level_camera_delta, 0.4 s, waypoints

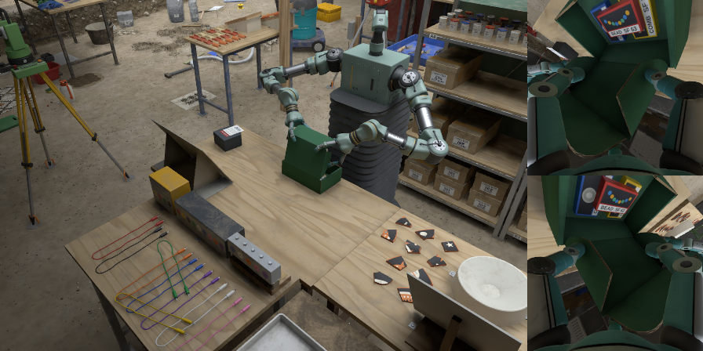R 128 1076 1697, 17 62 -77, 55 -71 -45, 97, tips 0 -56 147, 48 28 147, -50 28 147. L 235 1074 1588, -77 61 19, 42 71 -57, 96, tips 0 55 147, 48 -29 147, -50 -28 147. Base. Camera 2030, -2 60 80, 100 4 0

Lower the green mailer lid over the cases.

R517530519476500525498t500502500i500501500m502500500 L519530515476500526498t500499500i500500500m501500500 B500500500
